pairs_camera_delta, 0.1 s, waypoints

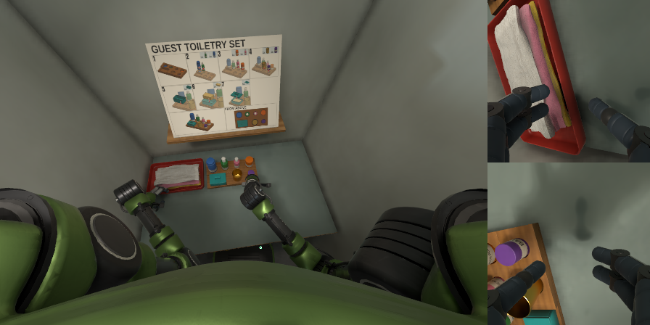R 46 137 848, 6 33 94, 3 94 -33, 52, tips 0 -35 145, 12 34 146, -12 34 146. L -416 176 840, 15 -2 99, -24 97 5, 43, tips 0 31 146, 12 -29 146, -12 -30 147. Base. Head 0 60. Camera 1711, 0 -50 -87

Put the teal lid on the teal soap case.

R: position x=+77 y=+0 z=-2 rotation rx=-1.0 ry=-1.1 rz=-1.1 grip=+8 thumb thumb_x=+0 thumb_y=-4 thumb_z=+0 index index_x=+0 index_y=+4 index_z=+0 middle middle_x=+0 middle_y=+4 middle_z=+0 | L: position x=+0 y=+0 z=+0 rotation rx=+0.2 ry=-0.2 rz=-0.5 grip=+1 thumb thumb_x=+0 thumb_y=+0 thumb_z=+0 index index_x=+0 index_y=+0 index_z=+0 middle middle_x=+0 middle_y=+0 middle_z=+0 | base forward=+0 left=+0 turn_left=+0.0 | head pan=+0.1 tilt=+0.0
